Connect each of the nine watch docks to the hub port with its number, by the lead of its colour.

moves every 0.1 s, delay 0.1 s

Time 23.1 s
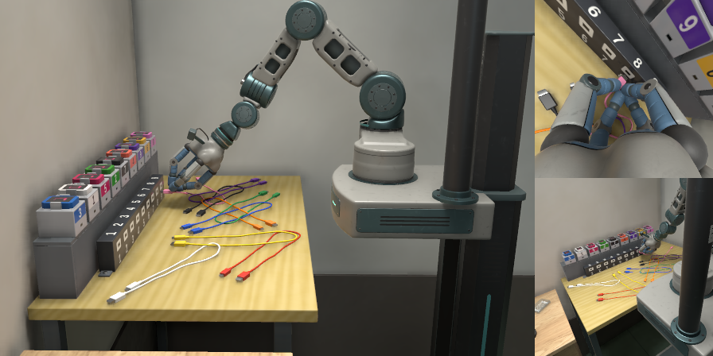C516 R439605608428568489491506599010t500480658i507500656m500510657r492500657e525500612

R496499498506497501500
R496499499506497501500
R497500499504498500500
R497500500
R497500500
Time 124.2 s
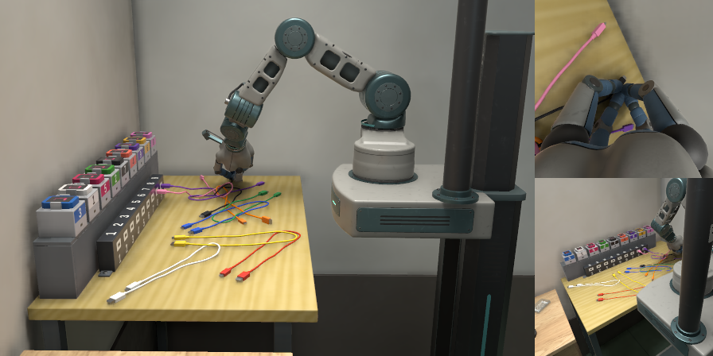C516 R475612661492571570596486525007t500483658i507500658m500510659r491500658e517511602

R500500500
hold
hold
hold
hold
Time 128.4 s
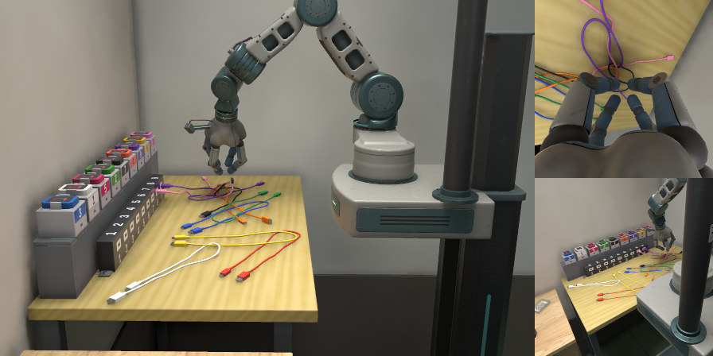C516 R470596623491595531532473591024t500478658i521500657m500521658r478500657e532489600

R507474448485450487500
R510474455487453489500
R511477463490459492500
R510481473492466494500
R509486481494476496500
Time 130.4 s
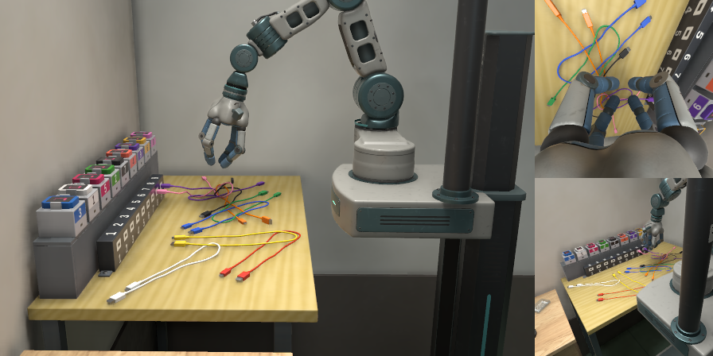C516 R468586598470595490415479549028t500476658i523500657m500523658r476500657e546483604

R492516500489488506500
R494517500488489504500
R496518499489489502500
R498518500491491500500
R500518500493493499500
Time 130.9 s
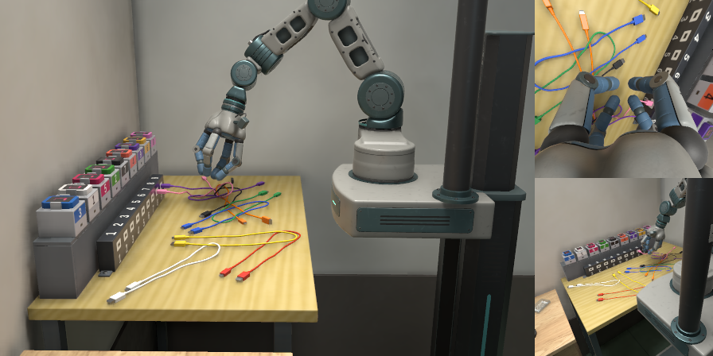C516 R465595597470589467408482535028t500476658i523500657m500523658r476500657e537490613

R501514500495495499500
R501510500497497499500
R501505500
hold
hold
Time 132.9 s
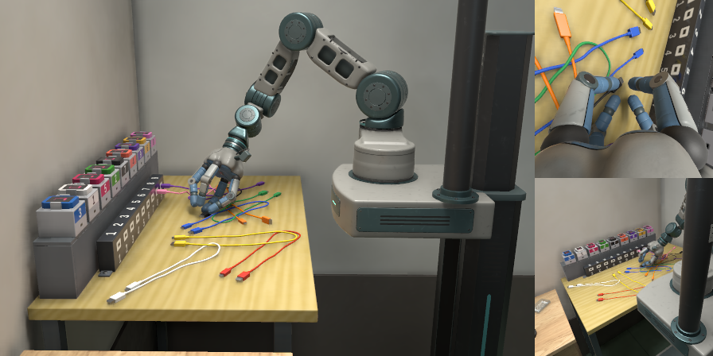C516 R460613589458572445411477538028t500476658i523500657m500523658r478500656e523507624

Rr498500502
Rr497500502
Rt500505500i495500500m500495500r502500502
R500501499r503500501
Rt500505500i495500500m500495500r504500501
Rt500506500i495500500m500495500r505500500
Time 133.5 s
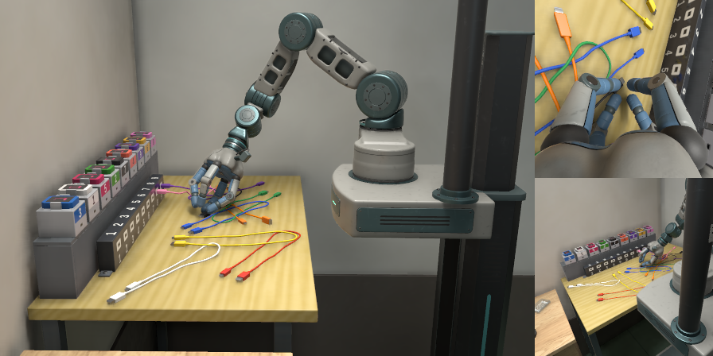C516 R460613589458572445410477538019t500481658i519500657m500519658r481500658e523507624

Rt500501500i495500500m500495500r499500500
Ri495500500m500495500r499500499
R499501500i495500500m500494500
Ri495500500m500494500
R500501501i495500500m500494500
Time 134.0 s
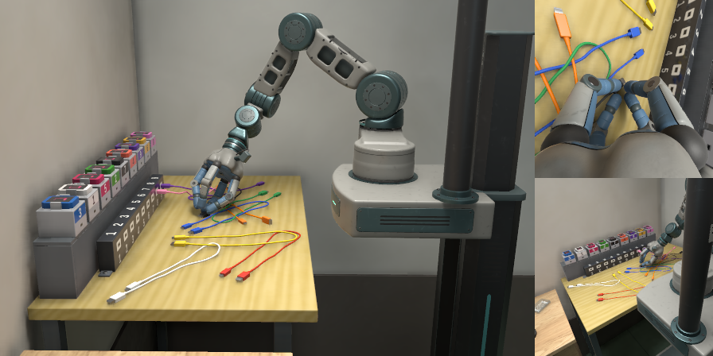C516 R460613589458572444410477538012t500481658i513500658m500512658r481500657e523507624

Ri495500500m500494500
Ri494500499m500494499
Rt500506497i491500495m500491495r506500497
Rt500515492i478500486m500478485r519500490
Rt500522487i468500476m500467475r531500481
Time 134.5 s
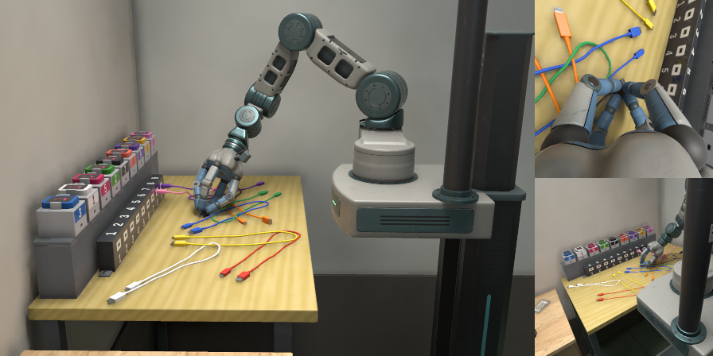C516 R460613589458572444410477538007t500482657i510500658m500509658r483500656e523508624

Rt500518490i474500481m500473481r523500486
Rt500513494i483500489m500482489r513500493
Rt500512494i485500490m500484490r510500495
hold
hold
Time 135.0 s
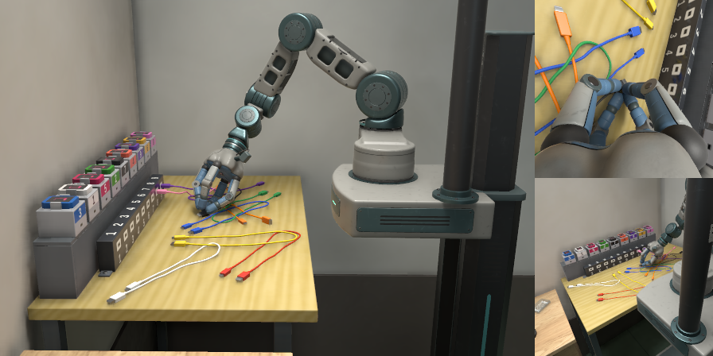C516 R460613589458572445411477538008t500481658i510500657m500509658r487500654e523508624

R500501499
hold
Rt500513494i482500490m500482489r512500494
Rt500516492i479500487m500479486r515500492
Rt500518490i476500484m500475483r518500489
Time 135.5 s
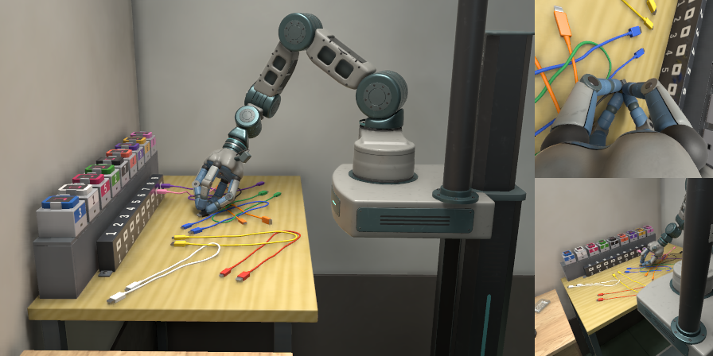C516 R460613589458572445411477538008t500481658i510500657m500508658r487500654e523508624

Rt500520489i473500481m500472480r521500487
R500499499t500522487i470500478m500470477r524500484
R500497499t500524485i467500475m500467474r526500482
R499495499t500523487i470500478m500470477r522500485
R499494500t500517491i478500486m500477485r512500493
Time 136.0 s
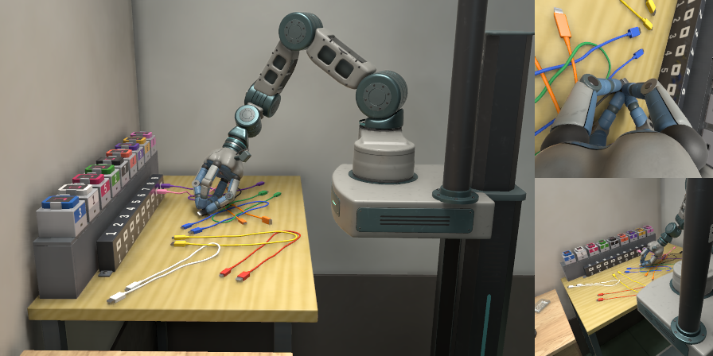C516 R460612589458572445411477538008t500482658i509500657m500509657r493500651e523507624

R499491499t500512494i485500491m500484490r503500499
R499486498
R498484496
R497485496
R497489497
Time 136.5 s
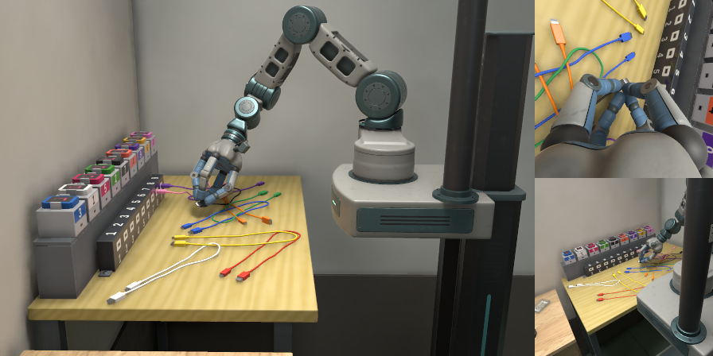C516 R459606588458572445411477538009t500481658i509500657m500510658r492500651e525502622

R497492497
hold
hold
hold
hold
R500496500499502499500
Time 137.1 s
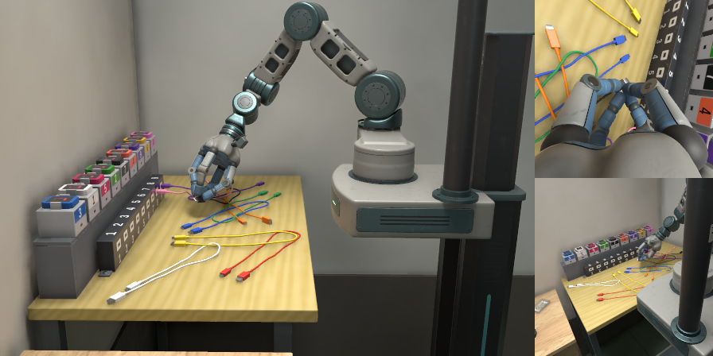C516 R459604587458572445410477538009t500481658i509500657m500510658r492500651e526501621

R500491501499504497500
R499488502499507495500
R497487503498510493500
R495488504497512492500
R494490504496513491500
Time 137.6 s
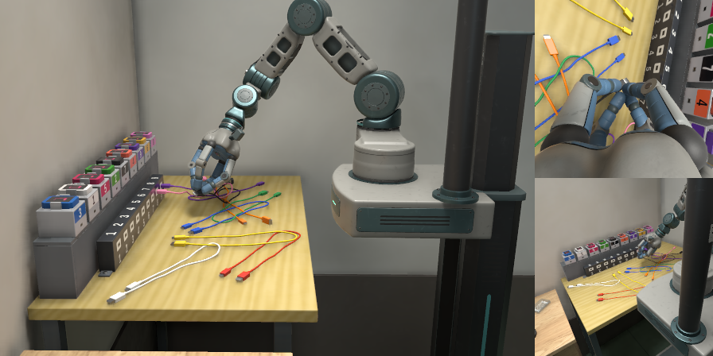C516 R458599588457574448414486550009t500481658i509500657m500510658r492500651e529496619

R493493504495514491500
R492495505495515491500t500513493i483500489m500481488r505500497
R492497506495515491500t500516492i479500487m500477486r509500496
R492498505494514491500t500518490i476500484m500474482r512500493e500500499
R490500505494514492500t500520489i473500481m500471480r515500491
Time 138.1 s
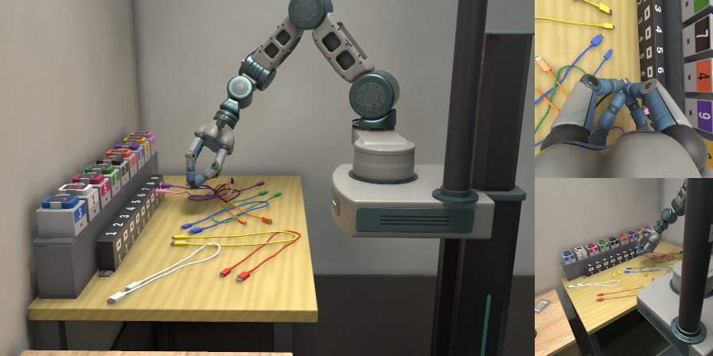C516 R454596591457577452429504571009t500481658i509500657m500509658r492500651e528494617

R489502506494514493500t500522487i470500478m500468477r517500489
R488504505493515493500t500521488i472500480m500470478r515500490
R487506505492515493500t500518491i477500485m500475483r511500494
R485507505492514494500t500519490i475500483m500473482r512500493
R483509505492514494500t500518490i477500484m500475483r511500494
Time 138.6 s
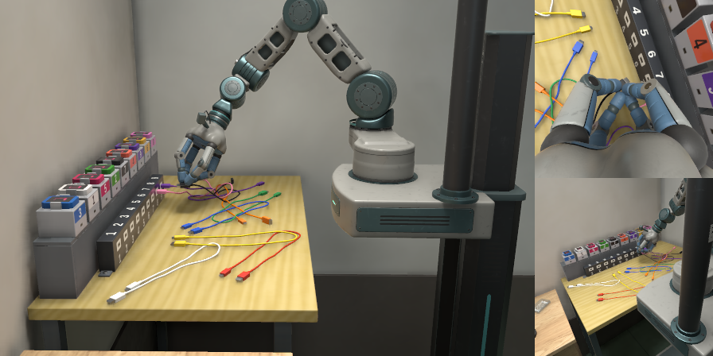C516 R448597593456577454452523585009t500482658i509500657m500509658r493500651e523497619

R483511504493513495500
R483512503494511496500
R484513503496507498500t500517491i478500486m500476484r509500495
R485512503498504499500t500512494i485500491m500483490r503500499
R489509502499502500500
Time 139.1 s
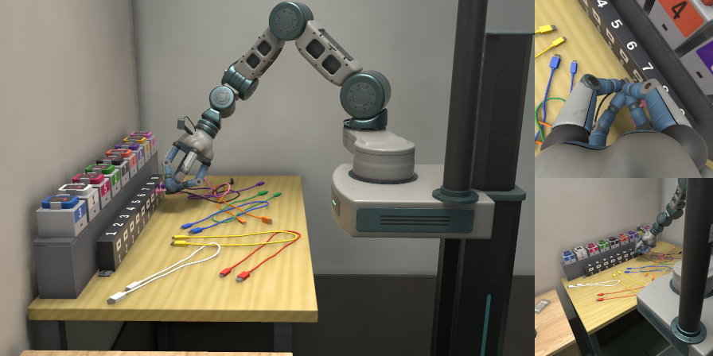C516 R439604595453576454471536589009t500482658i509500657m500509658r493500651e514503620

R493506501
hold
hold
R500500500
hold
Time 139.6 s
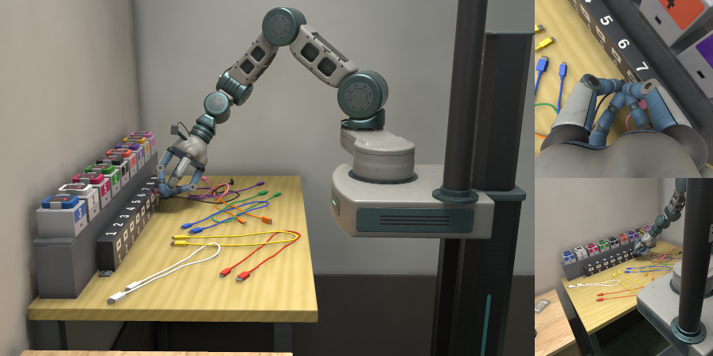C516 R436606596452575454472536589009t500481658i509500657m500510658r492500651e512504621

R499500500501501500500
R498499499504502501500
R497499497508504502500
R496499497
R496499498503501501500t500513493i483500489m500481488r505500497
R496500501t500512494i485500491m500482490r504500499
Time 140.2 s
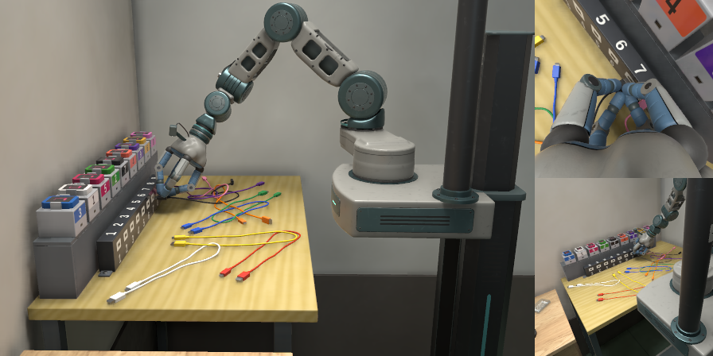C516 R435606595449577462475529592009t500481658i509500657m500510658r492500651e513501616

R496500501
R496500501
R496500501t500513493i483500489m500481488r505500497
R496500500t500516492i479500487m500477485r509500495
Rt500518490i476500484m500474482r512500493
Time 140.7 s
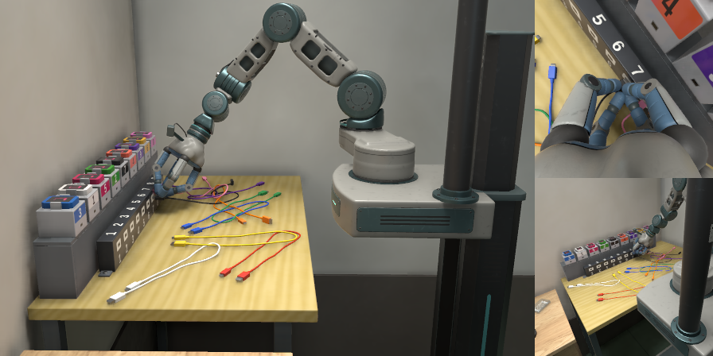C516 R433606595449578463474528593009t500481658i509500657m500510658r492500651e512502616

Rt500520488i473500481m500471479r514500491
Rt500522487i471500478m500468476r517500489
Rt500524485i468500475m500466473r519500487
hold
Ri469500476
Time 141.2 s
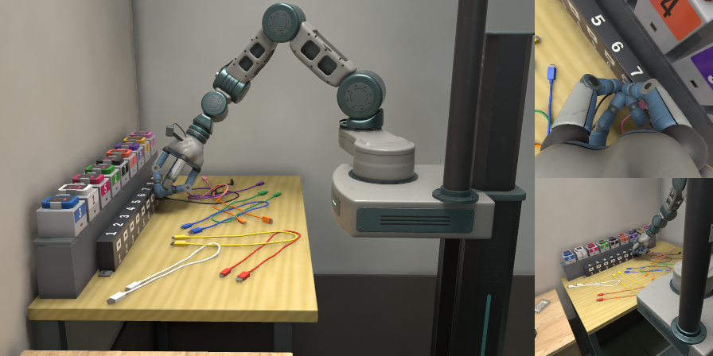C516 R433606595449578463474528593008t500482657i508500656m500509658r493500650e512502616

hold
hold
hold
R497500500
R496500500
hold
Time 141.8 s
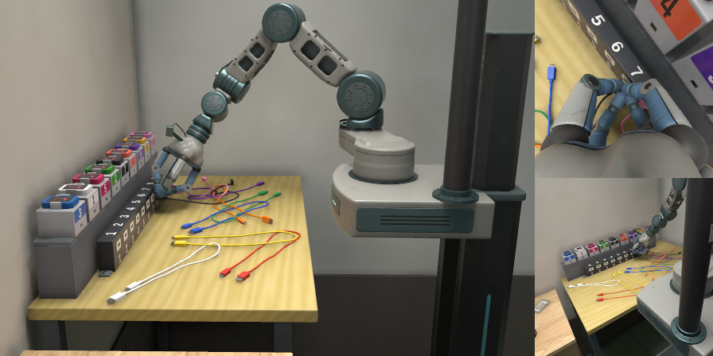C516 R433606595449578463474528593008t500482657i508500656m500509658r493500650e511502616

hold
R497500500499500506500
R497501500498499512500
R500502500498499514500
R500502501498499513500t500516490
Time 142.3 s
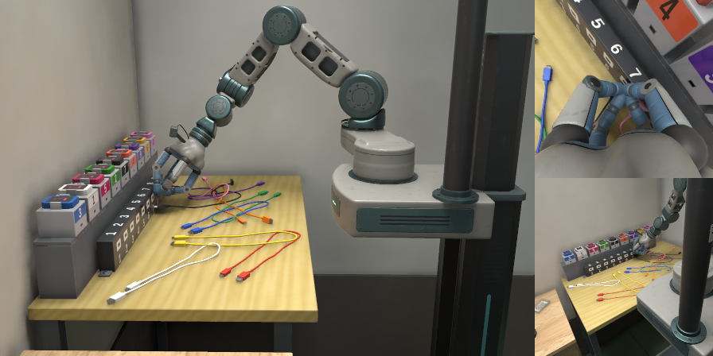C516 R432606595440570460470526592002t500489654i508500656m500509658r493500650e512504619

R499501501498499508500t500498503i498500501m500496499r492500507
R498500501499500504500m500496499
Rt500499503m500496500
Rt500503501r498500504
Rt500505500r502500501
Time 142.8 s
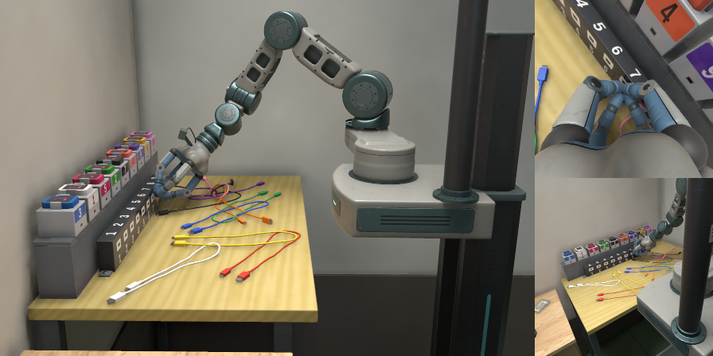C516 R433606595435564459467525591005t500486658i508500658m500511660r486500657e513507621

Rt500506500r504500501
Rt500507499i498500499m500496498r506500500
Rt500507499r506500500
R499500500t500506497i495500497m500492495r507500497
Rt500515491i481500488m500479487r520500488
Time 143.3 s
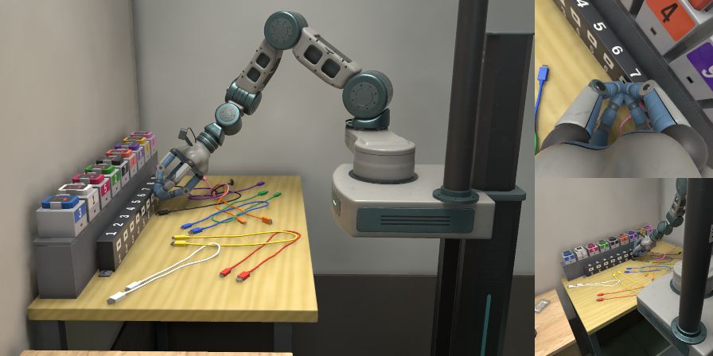C516 R433606595435564459467525591003t500489660i509500658m500511660r488500659e513506621

Rt500524484i470500477m500467475r532500476
Rt500526482i465500472m500463470r536500472
Ri466500472m500464471r534500473
Rt500520487i473500479m500471478r527500480
R500501500t500513492i481500487m500479486r519500488
Rt500511493i485500489m500483488r515500490
Rt500502496i496500494m500494493r505500494
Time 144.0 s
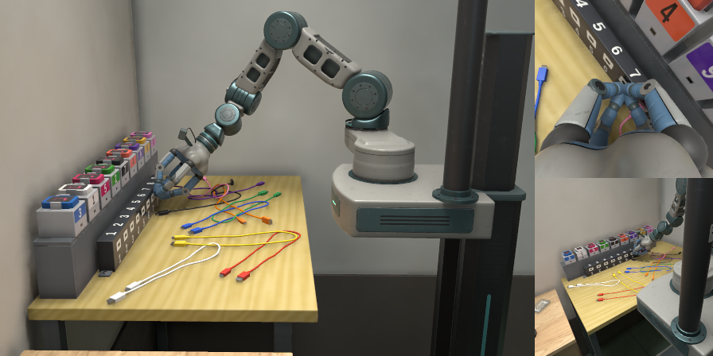C516 R432606595435564459467525591001t500490658i508500657m500510658r491500657e513507621

Rt500490499i511500499m500510498r492500498
Rt500484500i518500501m500517500r485500500
Ri518500502m500518501
Rt500492501i516500504m500516503
Rt500499500i515500505m500514504r497500501
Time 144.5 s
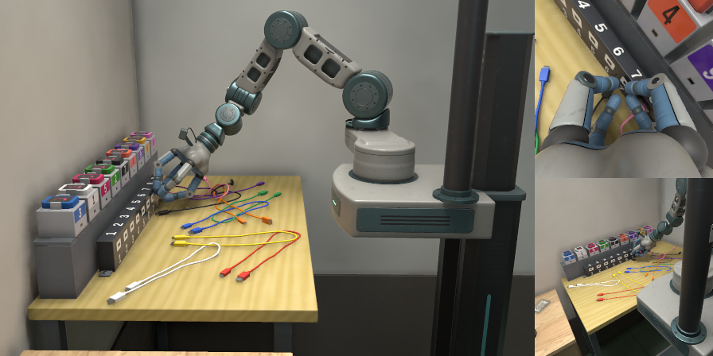C516 R433606594435564459467525591025t500474657i516500653m500519654r477500657e513506620

R498501503i515500506
Rt500502500i515500507m500512505
R499501503i516500507m500512505
R500500503i516500507m500512505
R501498503t500501500i516500507m500511505r501500500
R504496502i516500507m500511505
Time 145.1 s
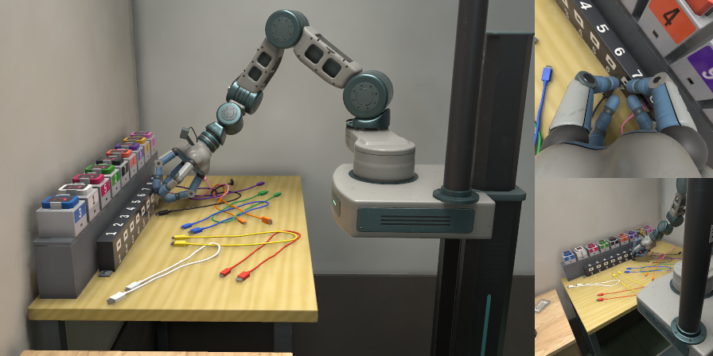C516 R434605594435564459467525591027t500476657i519500655m500522656r476500657e514505620

R509492502t500501500i516500506m500509504
R513489501
R516488499t500501500i496500498m500500501
R515488499i490500496m500494498
R513490499i489500496m500492497
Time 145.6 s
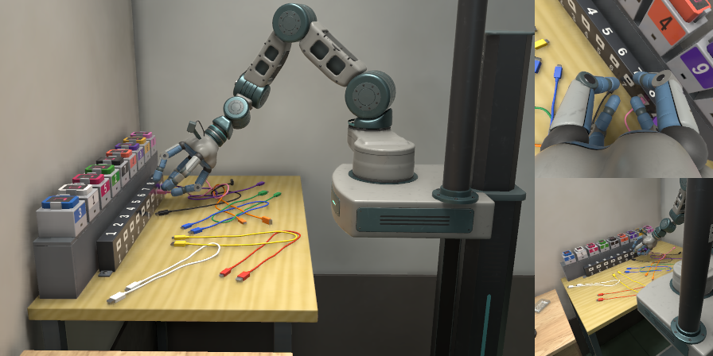C516 R440600595435564459467525591034t500477657i532500661m500530661r477500657e521500620

R509493499
R504497499
hold
hold
hold
